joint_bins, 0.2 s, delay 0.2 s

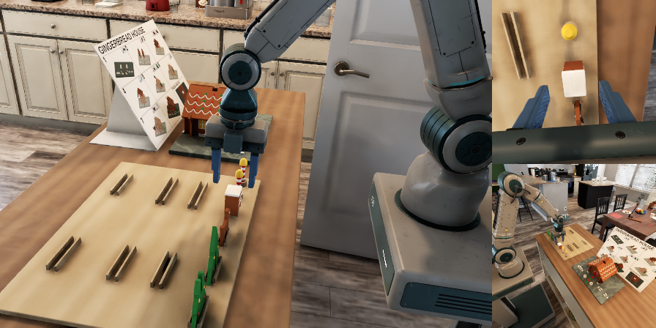R joints -9 19 -1 121 0 40 99, 472 61 96, 0 0 -100, -100 1 0, 60. Torso joints 525. Base. Camera 363 773 513, 11 -88 -47, -99 -15 6

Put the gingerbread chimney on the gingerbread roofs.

128 135 128 131 128 117 128 106 128 128 128 128
